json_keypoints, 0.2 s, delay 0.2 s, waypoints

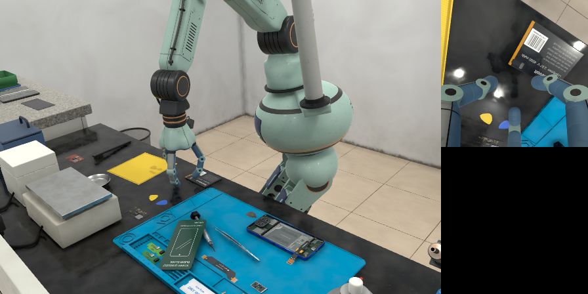R 284 400 30, 0 0 -100, -69 73 0, 52, tips 0 -34 147, 30 17 147, -29 17 146. Camera 120 1379 557, 5 -91 -42, -100 -2 -7
{"arm": {"points": [284.4, 399.8, 150.4, 309.1, 374.0, 30.4, 259.8, 426.5, 30.5], "thumb": [0.0, -34.1, 146.8], "index": [29.7, 17.2, 146.9], "middle": [-28.9, 16.9, 146.4]}}

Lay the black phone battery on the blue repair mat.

{"arm": {"points": [230.8, 365.1, 184.5, 268.6, 324.5, 64.8, 194.1, 405.1, 64.2], "thumb": [0.0, -53.1, 146.9], "index": [45.7, 26.2, 146.9], "middle": [-45.9, 26.9, 146.4]}}
